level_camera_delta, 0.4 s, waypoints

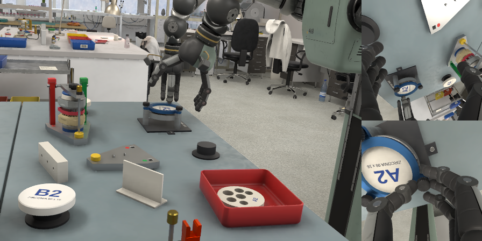R -14 297 1326, -1 100 0, -5 0 100, 16, tips 0 -15 144, 23 10 144, 0 19 146, -23 8 144. L 6 207 994, -39 91 17, -92 -37 -14, 112, tips 0 66 145, 23 -64 147, 0 -64 147, -23 -64 146. Base. Camera 1241, 2 27 96, 100 -8 0

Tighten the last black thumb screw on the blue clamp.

R500500503500606500485t500511496i500500501m500490497r500500501 L500500500500500500501t500500500i500500500m500499500r500500500 B500500500
